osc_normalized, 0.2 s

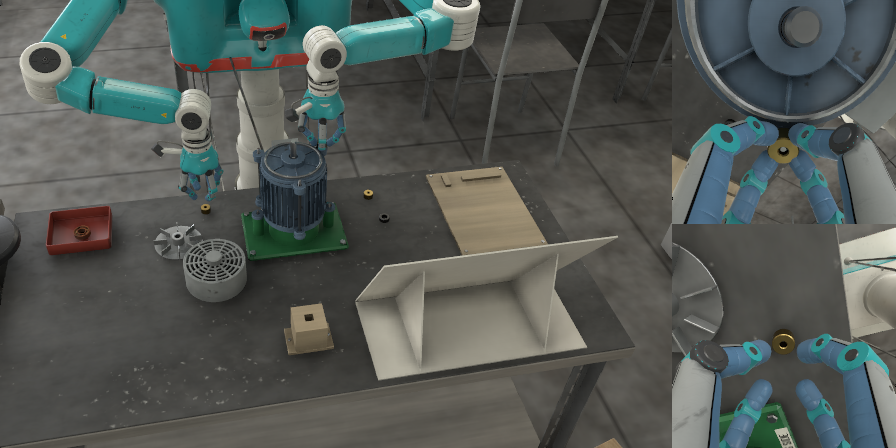R 361 -172 62, 0 0 -100, -49 87 0, 30, tips 0 -22 123, 22 0 123, 0 22 123, -22 0 123. L 423 83 218, 0 0 -100, -16 -99 0, 16, tips 0 14 123, 15 0 123, 0 -15 123, -14 0 122. Base. Camera 1606 -150 1118, -71 16 -69, 19 98 4

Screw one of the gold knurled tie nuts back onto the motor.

[0.000, 0.000, 0.000, 0.000, 0.000, 0.000, 0.51, 0.000, 0.000, 0.000, 0.000, 0.000, 0.000, 0.000, 0.000, 0.000, 0.000, 0.000, 0.000, -0.002, 0.001, -0.002, -0.009, -0.005, -0.662, 0.98, 0.000, 0.000, 0.000, -0.001, 0.000, 0.006, 0.000, 0.000, 0.000, 0.000, 0.000, 0.000, 0.000, 0.000, 0.000]
